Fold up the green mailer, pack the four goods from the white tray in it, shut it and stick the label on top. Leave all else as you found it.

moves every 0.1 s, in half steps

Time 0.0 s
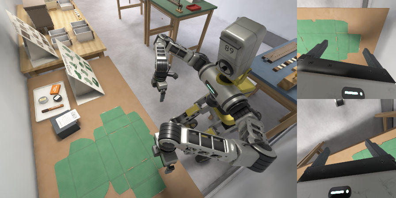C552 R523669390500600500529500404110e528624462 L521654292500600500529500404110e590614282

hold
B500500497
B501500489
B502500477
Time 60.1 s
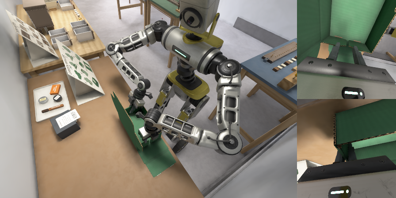C552 R479695373461589475551499414010e454628439 L509684323496600499586504552040e577627296

R496522502
R496522502
R496524502502500498497
R498528502502500498505
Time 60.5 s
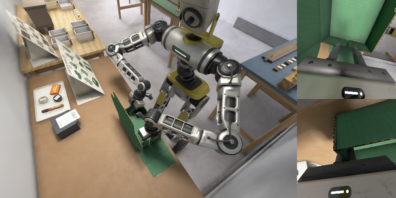C552 R479696373460589476551500414009e455629439 L509684323496600499586504552040e577627296

R498536502
R498538502
R498542502
R496540502
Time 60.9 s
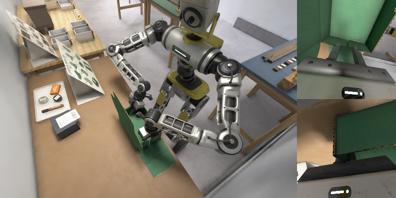C552 R479698373461589477551500414010e455630439 L509684323496600499586504552040e577627296

hold
hold
R494524502 L500514496
R494516502 L500498496
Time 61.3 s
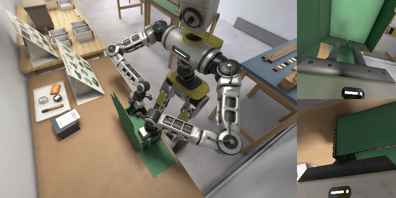C552 R479698373462590477551500414009e455630439 L509683323497600499586503552042e577627296

R494508502 L500476496
R492500504 L498458498500504498491
R474500522 L488466504500528498500
R458500540 L480488510500554498483
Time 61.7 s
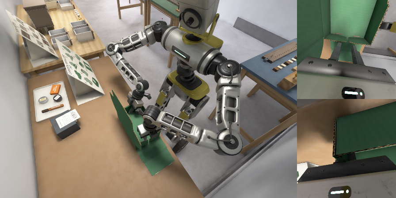C552 R476698377462589477551500414009e454629442 L507677323499600500592501539024e575624295

R454502546 L482500508500566498500
R464502538500500502490 L490502498500568500491
R480506520 L508504482500570500500
R492508506 L520504468500570500493
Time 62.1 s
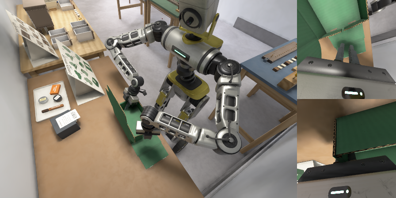C552 R470698383462589477551500414009e452626452 L506677323499600500600501495015e574622295

R496510502 L524504462500568500500
L526508460500568498493
L530514454500568498500
L536522444500568498500
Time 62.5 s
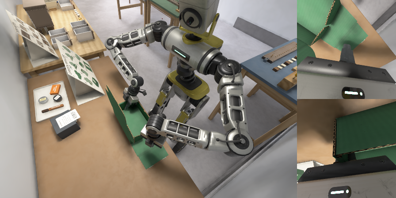C552 R470698383462590477551500414009e452626452 L512679313500600500585501447000e581620293

L546540428500568500500
L552558418500564500500
L542574432496546498500
L526578458494524496500
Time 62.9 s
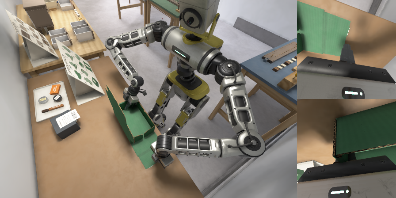C552 R470698383462590477551500414009e452626452 L522690298501600500554500416000e592621293

L510550480494508496500
L502518494
hold
L500500502500500500500
L498502500
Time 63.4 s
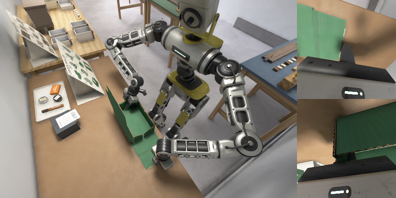C552 R470698383462590477551500414009e452626452 L523697296502600497551497414000e591623293

L496510498
L494520498
L494520500
L496514502
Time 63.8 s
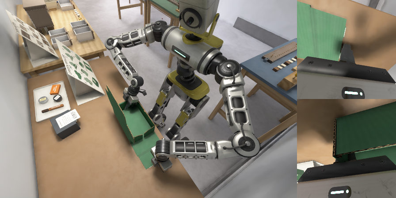C552 R470698383462590477551500414009e452626452 L522700295502600497551497414000e590624294

L496508506
L494504510
L494502510
L496500508
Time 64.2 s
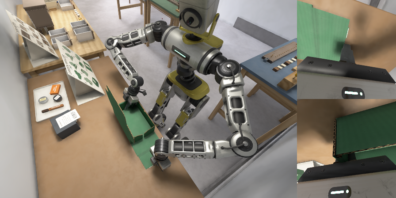C552 R470698383462590477551500414009e452626452 L521701297502600497551497414000e589625294

L496496506
L494490508
L494484508504502504500
L494480508510500506500
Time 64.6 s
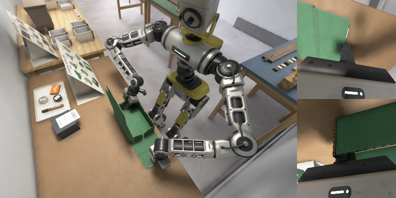C552 R470698383462590478551500414009e452625452 L521699297502600497551496414000e589624294

L494478508514498510500
L492476510520496512500
L492476514524494516500
L490478516528494518500
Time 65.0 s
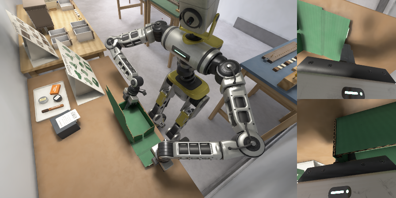C552 R470698383462590478551500414009e452625452 L521694298494599510554512416000e594622293

L488478520530494520500
L484480524528492520500
L482484530524492516500
L478492536518492512500
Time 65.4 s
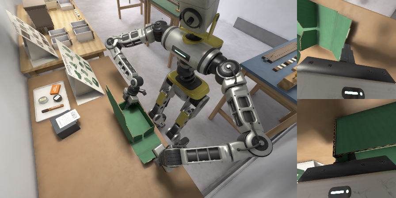C552 R469698384462590478551500414009e452625452 L519690301482595526555531423000e599622294

L472500546512494508500
L470506550
L482502528502498502500
Le496494498
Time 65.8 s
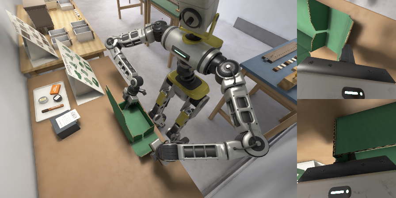C552 R469698384462590478551501414009e452625452 L514689309476592531556539427000e598624294

hold
hold
L494504504498498504525
L488504506498496512540
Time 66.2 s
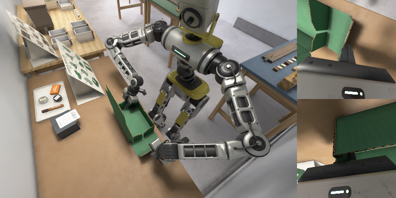C552 R469698384462590478551501414009e452625452 L514689309475592530556539427014e598623294

L486496510498498522538
L490486506496500528532
L488480516498504532500
L480480528500504536506
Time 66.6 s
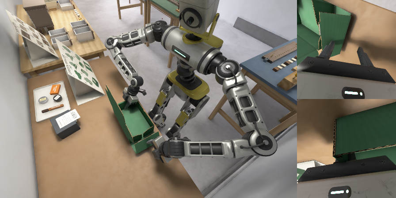C552 R469698384462590478551501414009e452625452 L512687312458586529547548426072e605622295

L474484542500504534500
L470488550498506530490
L466494554496504526500
L466496554492502520479
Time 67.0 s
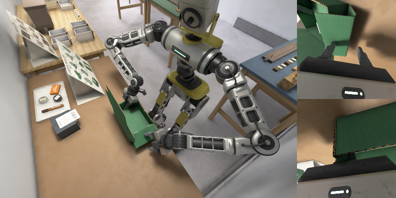C552 R469698384462590478552500414009e452625452 L506684321440574530533557425067e607624296

L470494548490502514500
L476492542492502510493
L480492532492502504500
L482494528492504498496
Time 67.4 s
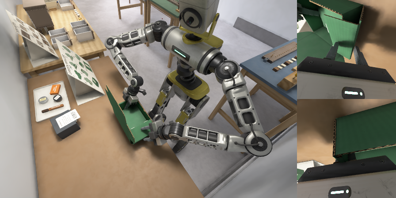C552 R469698384462590478552500414009e452625452 L500682331434571526527554421049e604628296

L484498528486502490500
L486504524480500484500
L488510516478498484500
L494514508478498484493
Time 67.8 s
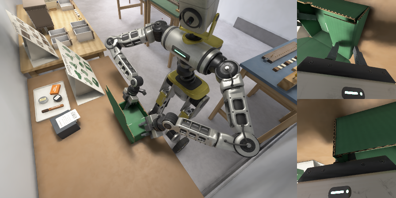C552 R469698384462590478552500414009e452625452 L498682335440578518530543415045e595632297

L498518500478494484500
L500520500480492486500
L500516500486496490500
hold
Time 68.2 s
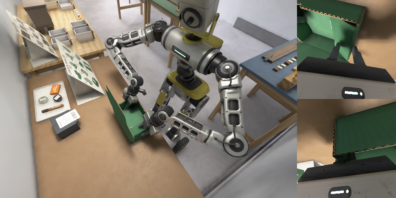C552 R469698384462590478552500414009e452625452 L497684336448585502538525411038e588634298

L500508500500500498500
hold
hold
L500514500492494494496
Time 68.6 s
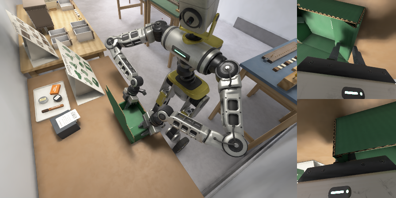C552 R469698384462590478551500414009e452625452 L497685336448586501538525411038e587634298

L502524500484488488490
L502530500482488486500
L504536502484490488492
L504538498486492490500
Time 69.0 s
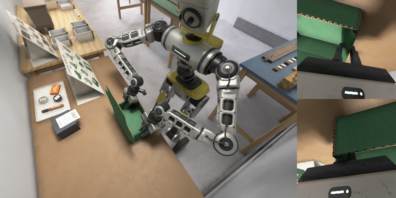C552 R469698384462590478551500414009e452625452 L498689334456588485548509413023e580637300

L504542498492494490491
L506538494494496492500
L506538498496498494491
L506530496498498496500
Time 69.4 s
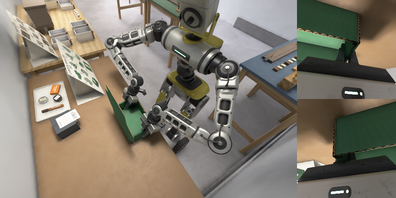C552 R469698384462590478551500414009e452625452 L499694333460589477551500414011e578640302

L504524500
L504522500
L504524500502500496497
L504530500
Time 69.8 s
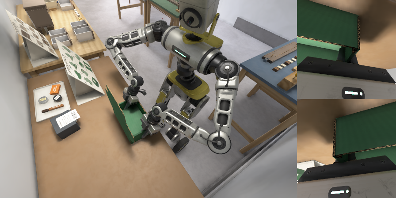C552 R469698384462590478551500414009e452625452 L499696333460589476552500414009e578640302

L504538500
L504538500
L504540500
hold
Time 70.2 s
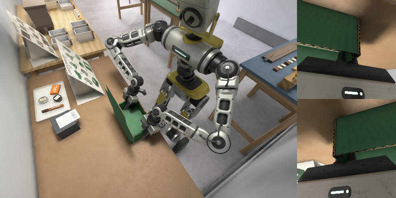C552 R469698384462590478551500414009e452625452 L499697333460589476552500414009e578641303

hold
hold
L502532500
R500506494498500502510 L502528500500500500507
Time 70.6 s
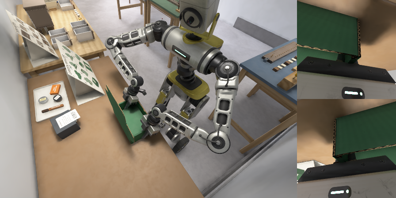C552 R469698384462590478551500414009e452625452 L499698333462589477552500414009e577641303

R498502494498500502507 L502514500
R498494494496500502521 L502494500500500502513
R496480496 L500476498
R498464498500500502505 L500460496498500502505
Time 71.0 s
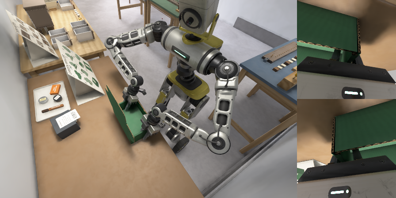C552 R469697383462589477551500414030e452625453 L500697333462590478552500414030e577640302

R500442500506500494500 L502442498504500494500
R502426504510500484500 L506428500510500484500
R502422510512500478500 L508420496512500480500
R508428512514500478516 L514426496514496480500
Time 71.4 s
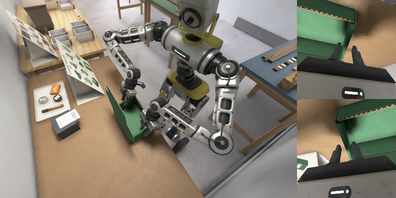C552 R469682384471594482551500414034e449616455 L501682333470594482552500414035e574633299

R538448506516492478500 L528452488518468486500
R568474498516484478509 L542480480522438496503
R572488496514484482500 L548496476522424500500
R558492498510488486500 L548496476520422502500
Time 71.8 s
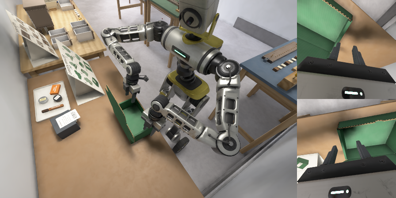C552 R481674385487599491559501419059e449612450 L508675329481597488580508440038e579631297

R532496498506492492500 L546496478520422502500
L546496478522422502500
L546496478522422502500
L546494478520422500500
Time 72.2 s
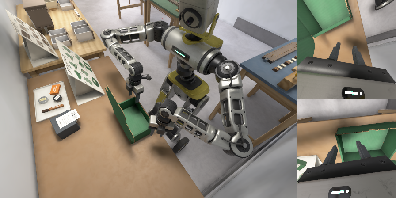C552 R485674384490599493561500421059e449612447 L518673324485599494599515496038e591631296

L546494480520424500500
L544496482520424502503
L538494490520422500500
L534494500520422498500
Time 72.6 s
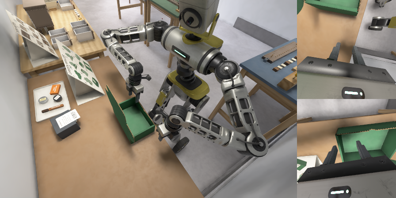C552 R485674384490599493561500421059e449612447 L528672320486599501584511553038e602629296

L526496508520422496500
L520496514520422494500
L516496518520422492500
L516496522522424492500
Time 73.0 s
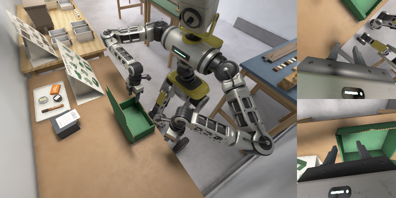C552 R485674384490599493561500421059e449612447 L532671323488599508541498591041e607628297

L514496524522424492500
L514494524520422492500
L514496524520422492500
L512496522520428494500
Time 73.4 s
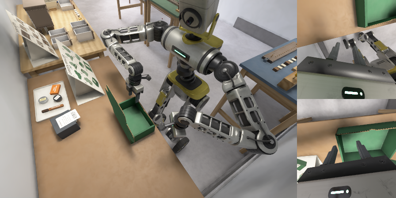C552 R485674384490599493561500421059e449612447 L536670328487598516485482597041e611628298

L506498514512454496500
L502498506
hold
hold
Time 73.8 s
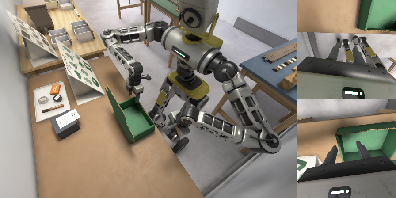C552 R485674384490599493561500421059e449612447 L537669330485597519465477591041e613627298

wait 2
R500498502
hold
L502500500
hold
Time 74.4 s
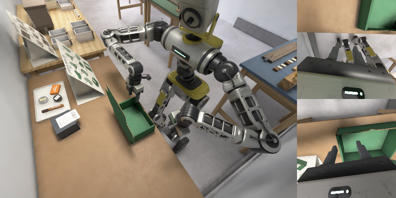C552 R485673385490599493561500421059e449612447 L537669330485597518465477591041e613627298

L500500500
hold
R500496500e500490500 L500496500e498492498
R500482500e500476500 L500482500e500476498
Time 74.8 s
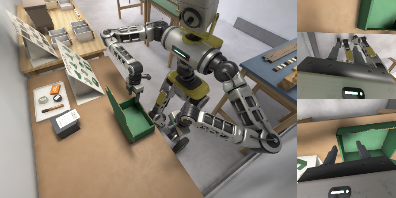C552 R485673385490599493561501421059e449611447 L537669330485597518465477591041e613626298

R500464500e500462502 L500466500e502460498
R500454500e500454502 L500454500e500454500
R500452500e500454502 L500452500e500454500
R502458500e500456500 L500458500e500456500
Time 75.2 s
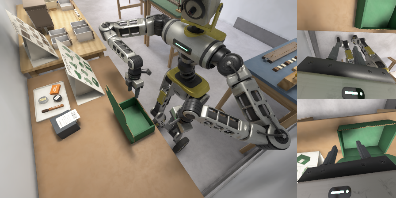C552 R485663385490599493561500421059e449602447 L537659330485597518465477591041e613617298

R502472500e500468500 L500470500e500466500
R500488500
hold
hold
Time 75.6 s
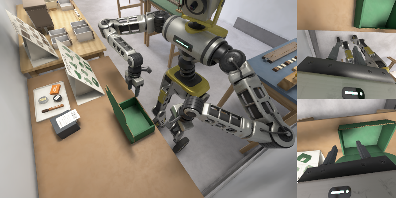C552 R485660385490599493561500421059e449598447 L537656330485597519465477591041e613613298

hold
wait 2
B500500503
B500500509
B501500516
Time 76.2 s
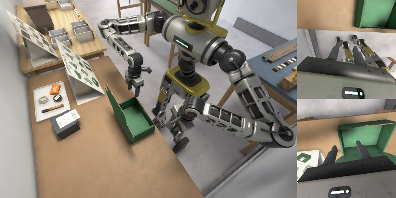C552 R485660384490599493562500422059e449598446 L538656330485597518464477591041e615613298

B501500523
R500500498 B501500529
B501500535
B501500540
